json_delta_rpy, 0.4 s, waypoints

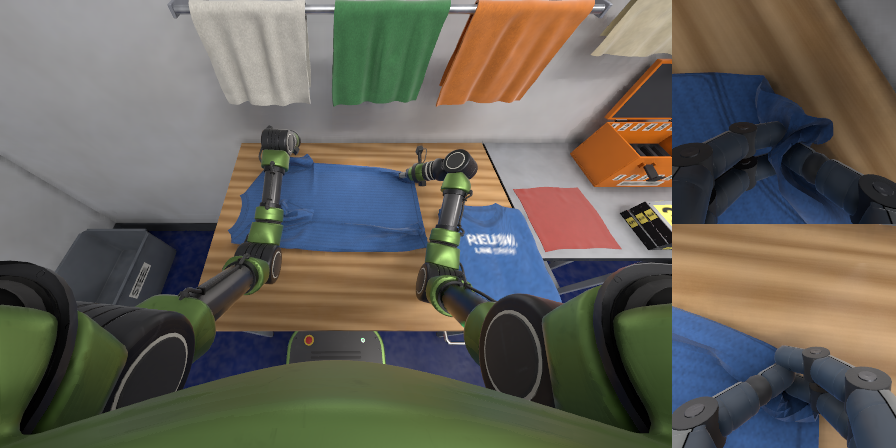R 697 -280 860, 65 4 -76, 17 -98 10, 0, tips 0 -2 141, 12 3 144, -12 7 146. L 762 201 881, 36 34 -87, 80 -59 10, 0, tips 0 5 140, 12 -7 144, -12 -6 143. Base. Head 0 60. Camera 101 -1 1513, 50 0 -87, 0 -100 0

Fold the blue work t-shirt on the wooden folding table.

{"right": {"position": {"x": 0.0, "y": -0.4, "z": 19.1}, "thumb": {"thumb_x": 0.0, "thumb_y": 6.1, "thumb_z": -3.1}, "index": {"index_x": 0.0, "index_y": -6.8, "index_z": -3.1}, "middle": {"middle_x": 0.0, "middle_y": -10.9, "middle_z": -5.1}}, "left": {"position": {"x": 0.2, "y": -0.5, "z": 20.1}, "thumb": {"thumb_x": 0.0, "thumb_y": -21.0, "thumb_z": -13.0}, "index": {"index_x": 0.0, "index_y": 19.7, "index_z": -10.0}, "middle": {"middle_x": 0.0, "middle_y": 18.3, "middle_z": -9.9}}, "base": {"forward": -0.1, "left": 0.0, "turn_left": 0.0}}
